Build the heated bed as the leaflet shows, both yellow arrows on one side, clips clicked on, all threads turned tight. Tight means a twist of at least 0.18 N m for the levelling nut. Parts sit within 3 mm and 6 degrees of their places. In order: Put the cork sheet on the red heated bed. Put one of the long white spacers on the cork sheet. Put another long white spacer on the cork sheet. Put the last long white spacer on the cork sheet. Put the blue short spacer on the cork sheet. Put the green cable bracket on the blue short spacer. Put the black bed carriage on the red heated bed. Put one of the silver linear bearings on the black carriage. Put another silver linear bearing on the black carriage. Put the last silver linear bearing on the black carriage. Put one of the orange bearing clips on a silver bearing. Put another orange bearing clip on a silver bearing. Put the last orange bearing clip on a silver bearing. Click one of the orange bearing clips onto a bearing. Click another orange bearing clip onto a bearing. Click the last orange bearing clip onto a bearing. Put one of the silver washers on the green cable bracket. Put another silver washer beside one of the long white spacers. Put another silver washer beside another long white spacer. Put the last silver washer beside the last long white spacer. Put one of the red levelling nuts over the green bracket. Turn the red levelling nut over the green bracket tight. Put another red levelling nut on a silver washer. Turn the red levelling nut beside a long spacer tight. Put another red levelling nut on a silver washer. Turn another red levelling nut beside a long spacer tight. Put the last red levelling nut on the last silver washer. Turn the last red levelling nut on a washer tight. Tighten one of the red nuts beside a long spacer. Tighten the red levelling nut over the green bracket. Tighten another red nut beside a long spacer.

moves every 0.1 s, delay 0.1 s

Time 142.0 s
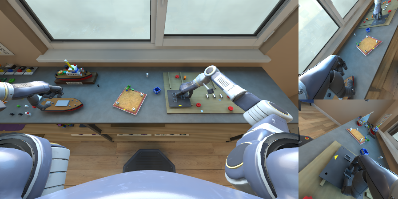C558 R559654352498600493400498499018t517524606i517570608m506544575r490540566l479539560e605587288 L395599310500600500452500412021t517478607i517428608m506457574r490460566l479461560e383591226 E500557

hold
hold
Ri501495500
Ri501495500
Rt500502500i500499500
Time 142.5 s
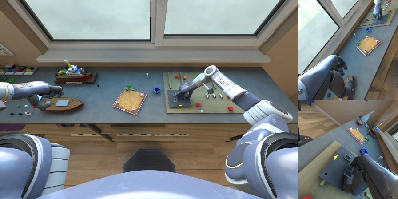C558 R559654352498600493400498499010t517529607i518564608m506544574r490540566l479539560e606587288 L395599310500600500452500412021t517478607i517428608m506457574r490460566l479461560e383591226 E500557

Rt500503500i499502500
Rt501504498i501494497m500500499
R500500499t502516491i504482490m500500497r500500498l500500498
Rt504526483i506473481r500500497
Rt504530480i507472478m500500497l501500497
Rt504531479i507471478m500500497r500500497
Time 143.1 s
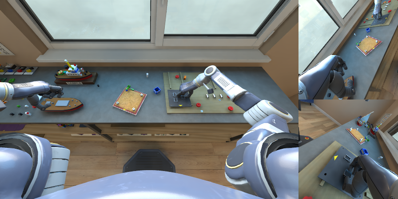C558 R559654352498600493400498499008t518530606i518563608m506544571r490540564l479539558e606587288 L395599310500600500452500412021t517478607i517428608m506457574r490460566l479461560e383591226 E500557

Rt504531479m500500497r500500497l501501497
Ri507470477m500500497r500500497
Rm500500497r500500497l500500498
R500498499m500500497r500500497l500500498
R500495499
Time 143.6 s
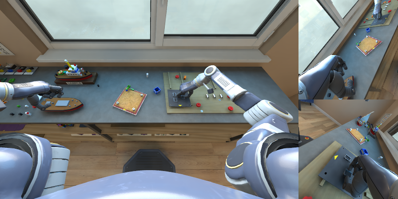C558 R559653352498600493400498499007t518532607i518564608m506544566r490540559l479540554e606587288 L395599310500600500452500412021t517478607i517428608m506457574r490460566l479461560e383591226 E500557

R500491499m500500497r500501498l500501498
R501489499
R501485499e504491500
R500478499i507469476m500501499r499501499l500501499e506488500
R497468499501501500500e508485499
